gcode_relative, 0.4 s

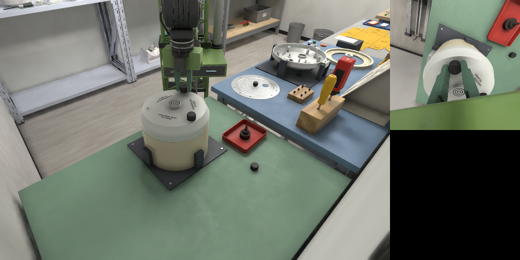R 689 -14 185, 0 0 -100, 26 97 0, 25. Base. Camera 1347 -15 585, -75 4 -66, 5 100 0

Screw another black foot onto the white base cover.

G91 G1 X0.1 Y0.0 Z-4.7 A0.0 B0.0 C0.0 S15.0
